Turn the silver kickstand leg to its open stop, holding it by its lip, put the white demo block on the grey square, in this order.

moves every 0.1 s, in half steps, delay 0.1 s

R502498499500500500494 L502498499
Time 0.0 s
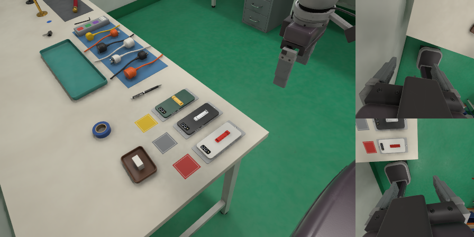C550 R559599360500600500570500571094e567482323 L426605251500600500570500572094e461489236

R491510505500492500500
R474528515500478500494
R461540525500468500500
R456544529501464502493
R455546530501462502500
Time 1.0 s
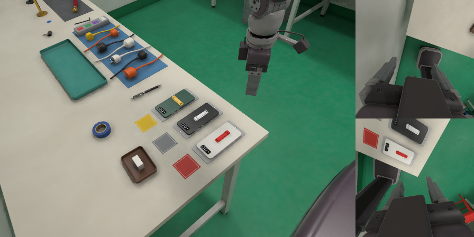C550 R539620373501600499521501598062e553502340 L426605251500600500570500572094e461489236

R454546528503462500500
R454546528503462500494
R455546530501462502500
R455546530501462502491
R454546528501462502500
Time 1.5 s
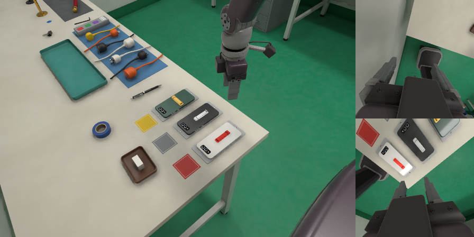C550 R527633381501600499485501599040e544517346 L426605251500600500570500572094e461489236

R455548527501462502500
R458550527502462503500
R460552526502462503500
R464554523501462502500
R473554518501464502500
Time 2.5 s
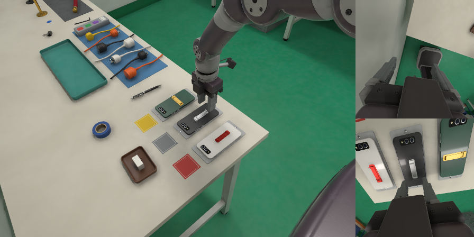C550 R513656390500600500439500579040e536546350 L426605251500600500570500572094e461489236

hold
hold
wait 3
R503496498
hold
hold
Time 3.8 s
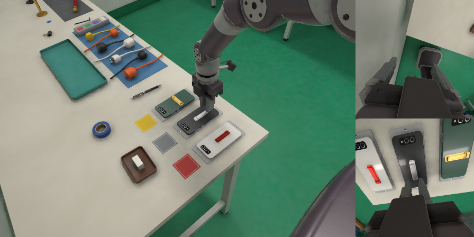C550 R513660389500600500439500579022e536550350 L426605251500600500570500572094e461489236

R502516499
R503510498
hold
hold
R500498500500500500487
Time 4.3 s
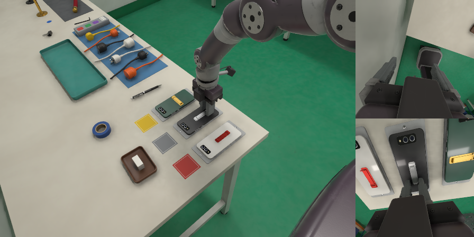C550 R513664389500600500439500579022e537553350 L426605251500600500570500572094e461489236

hold
hold
R502498496
hold
R502498496500500500497
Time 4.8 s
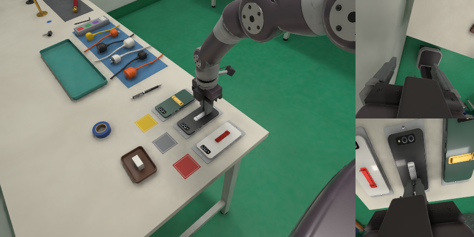C550 R513664390500600500439500579010e537553350 L426605251500600500570500572094e461489236

R502498496500500500506
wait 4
R502494496
R502490496
R501484494
R498478491
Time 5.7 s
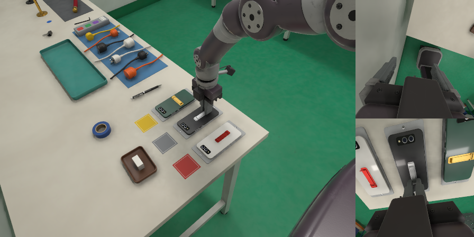C550 R513663390500600500439500579010e536551350 L426605251500600500570500572094e461489236

R494474489
R493474488
R489476486
R488478484
R487482483
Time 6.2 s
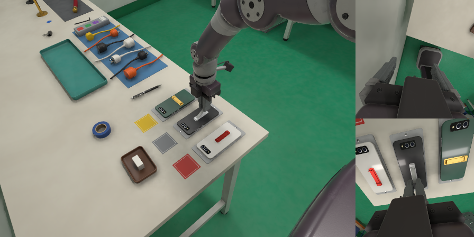C550 R510657388500600500439500579010e534545348 L426605251500600500570500572094e461489236

R487484483
R487488483
R489492486
R493494488
R494496489498500501516
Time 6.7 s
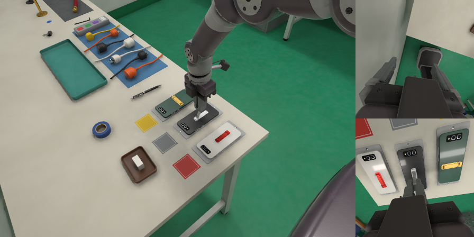C550 R507654385501600501439500579010e532543347 L426605251500600500570500572094e461489236

hold
hold
R500498497
hold
R503498500 L503498500
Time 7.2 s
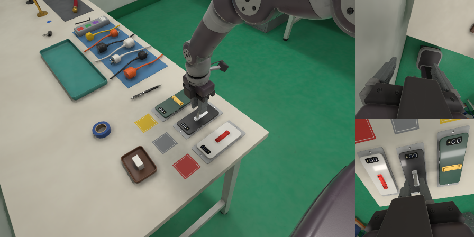C550 R506654384500600500439500579026e532543347 L426605251500600501570500572094e461489236

hold
hold
hold
R494482492
R485466484500500500507
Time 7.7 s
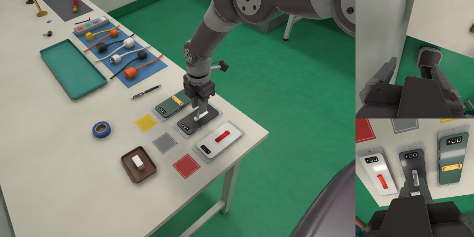C550 R506653383500600500439500579026e532541346 L426605251500600500570500572094e461489236

R463468465
R440480445500502500510
R425492432
R417500428500502503510
R418504427500502503500
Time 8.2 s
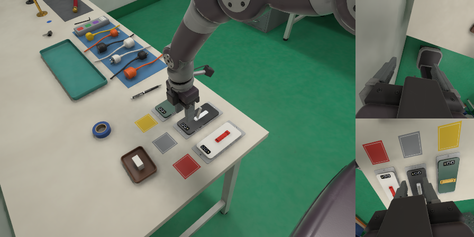C550 R489648369500600500440500580053e522537337 L426605251500600500570500572094e461489236

R417504425500502503510
R417504425
R417504425500502503505
R421504430
R428508437500502503500
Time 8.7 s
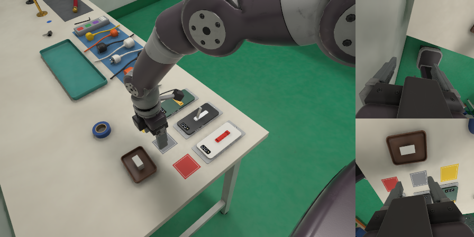C550 R467650350499600501441499581068e510542324 L426605251500600500570500572094e461489236

R442514448
R458520462498502501500
R474522477
R489520489
R499512498500500503500
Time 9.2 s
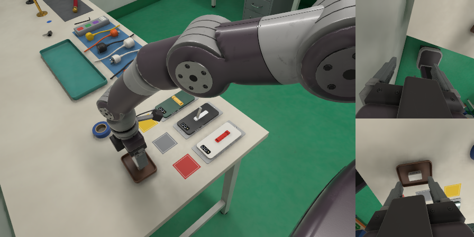C550 R456655340499600500443499582068e506553317 L426605251500600500570500572094e461489236

hold
R504498499 L503498500
hold
hold
hold
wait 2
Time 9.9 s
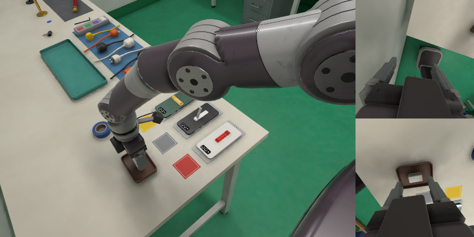C550 R456656340498600500443499582068e506553317 L426605251500600500570500572094e461489236

R502498503
hold
hold
hold
R503512500500500500493
R500526500501500502488
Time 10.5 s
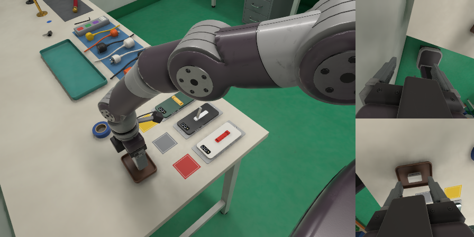C550 R456657341498600500443499582061e506554317 L426605251500600500570500572094e461489236

R500530500
R500524500
R501516502
R501510502
hold
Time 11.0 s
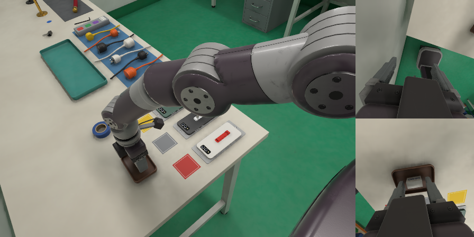C550 R456663341498600501443498582056e507562317 L426605251500600500570500572094e461489236

hold
hold
R504498499500500500460
R504498499500500500460
R502498499500500500461
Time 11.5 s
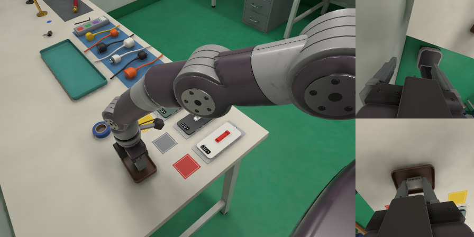C550 R456663341498600501443498582039e507562317 L426605251500600500570500572094e461489236

hold
hold
hold
R504482499
R507464502
R521454517
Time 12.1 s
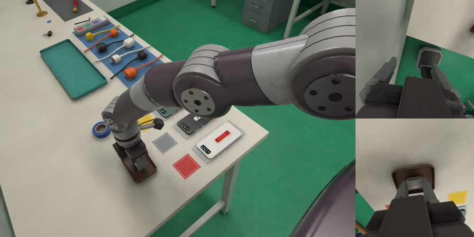C550 R456661341497600501443498582039e506558317 L426605251500600500570500572094e461489236

R537456532
R555470551
R568488561
R568500561
R558504556
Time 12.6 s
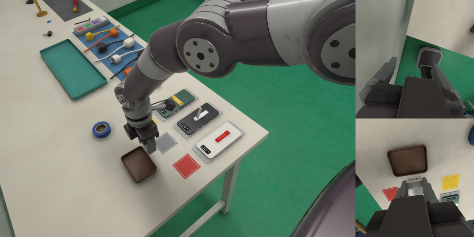C550 R468654353497600500442498582039e512546327 L426605251500600500570500572094e461489236

R543516540
R528526524
R514526512
R506520505
R503510500
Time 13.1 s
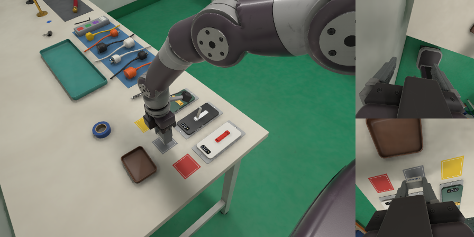C550 R476660361498600500442499582039e515551331 L426605251500600500570500572094e461489236

hold
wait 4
R502498499
hold
hold
R500508497
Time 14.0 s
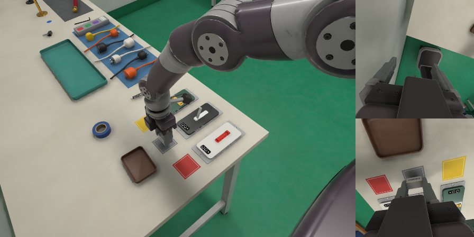C550 R476660361498600501443498582039e515552331 L426605251500600500570500572094e461489236

R499516498
R499516498
R500512500
R500506500
R502502499500500500513
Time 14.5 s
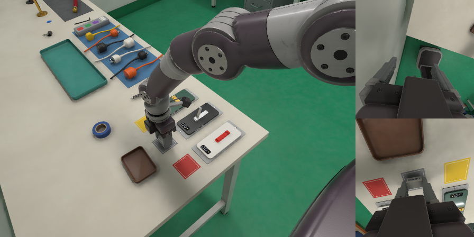C550 R475664361498600500442498582039e515556331 L426605251500600500570500572094e461489236

hold
hold
hold
hold
hold
R503482500
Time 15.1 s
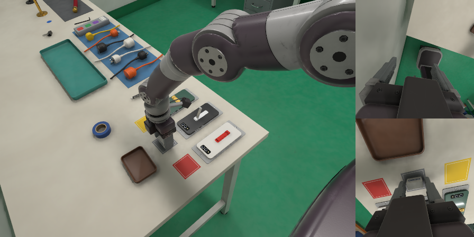C550 R475664360498600500443499582052e515556330 L426605251500600500570500572094e461489236

R504462499501500502510
R506444495
R513434487500500500522
R521430481
R524432476499500498506
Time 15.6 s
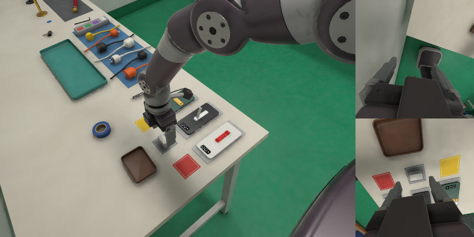C550 R477650359497600502443497582074e515539330 L426605251500600500570500572094e461489236

R526442475
R524452479
R519464483
R514474489
R509486493
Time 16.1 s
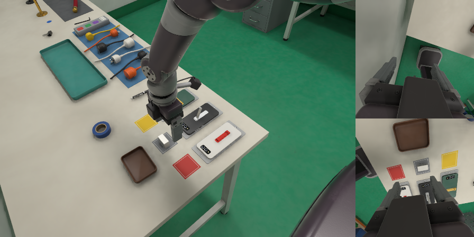C550 R482639354497600501443497582080e518525327 L426605251500600500570500572094e461489236

hold
hold
hold
hold
hold
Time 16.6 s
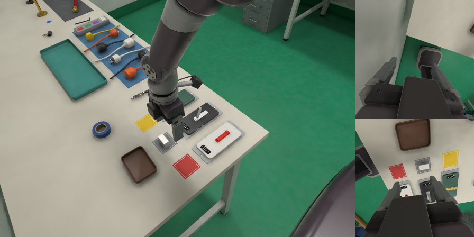C550 R482638353498600501443498582080e518524327 L426605251500600500570500572094e461489236

hold
hold
hold
hold
hold
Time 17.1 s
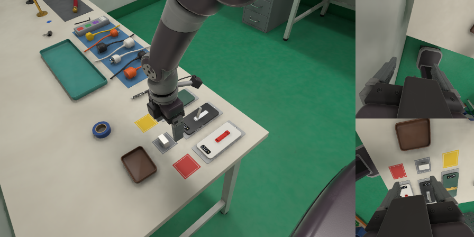C550 R482638353498600501443498582080e518524327 L426605251500600500570500572094e461489236

done
